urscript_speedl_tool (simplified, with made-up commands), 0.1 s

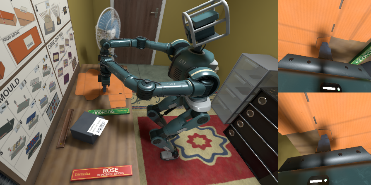R -227 601 974, -11 99 -3, 23 -1 -97, 0. L -167 603 715, -11 99 -3, 23 0 -97, 0. Base. Camera 634, 7 64 77, 99 -11 0

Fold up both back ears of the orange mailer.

right: speedl(in_tool([0.001, 0.015, 0.039, 0.00, 0.00, 0.00]), a=5)
right: rq_move(254)
left: speedl(in_tool([0.002, -0.016, 0.044, 0.00, 0.00, 0.00]), a=5)
left: rq_move(254)
set_base([0.000, 0.000, 0.00])
